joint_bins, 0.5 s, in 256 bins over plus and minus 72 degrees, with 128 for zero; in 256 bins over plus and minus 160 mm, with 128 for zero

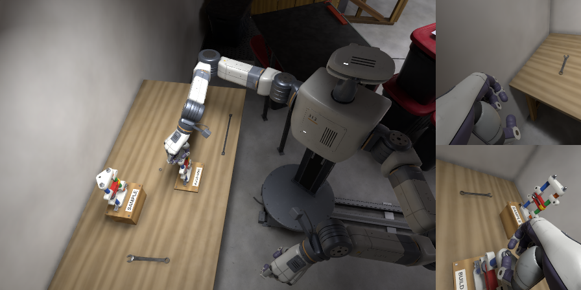R joints 95 77 -85 114 68 -67 50, 546 -362 197, 7 7 -100, 99 -13 6, 6, tips 19 33 106, 18 62 108, 6 44 74, -10 41 67, -21 41 60. L joints 95 46 -75 96 77 -68 57, 632 138 278, 2 -36 -93, -100 4 -4, 14, tips 17 -26 107, 17 -68 108, 6 -43 74, -10 -40 66, -22 -39 60. Torso joints 607. Base. Camera 840 169 1157, -39 -40 -83, -68 73 -4

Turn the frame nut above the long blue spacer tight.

128 128 128 128 128 128 128 1 121 132 128 135 122 128 128 128 128 128 128 128 128 128 128 128 128 128 128 128 128 128 37 128 128 128 128 128 128 128 128 128 128 128 128 128 128 128 128 128 128 128
